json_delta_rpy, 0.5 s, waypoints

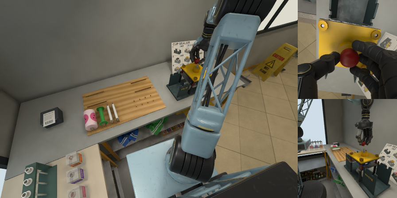R 647 -434 311, -1 1 -100, 98 20 -1, 35, tips 0 -26 176, 30 17 176, 0 32 180, -30 17 176. Base. Head -19 53. Camera 10 179 889, 57 -20 -80, -33 -94 0

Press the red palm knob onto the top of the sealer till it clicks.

{"arm": {"position": {"x": 7.4, "y": -44.3, "z": 4.4}, "rotation": {"roll": 0.0, "pitch": -0.4, "yaw": 7.0}, "grip": 0.14, "thumb": {"thumb_x": 0.0, "thumb_y": 11.7, "thumb_z": -3.6}, "index": {"index_x": 0.0, "index_y": -0.1, "index_z": 0.0}, "middle": {"middle_x": 0.0, "middle_y": -20.6, "middle_z": -5.3}, "ring": {"ring_x": 0.0, "ring_y": -0.1, "ring_z": 0.1}}}
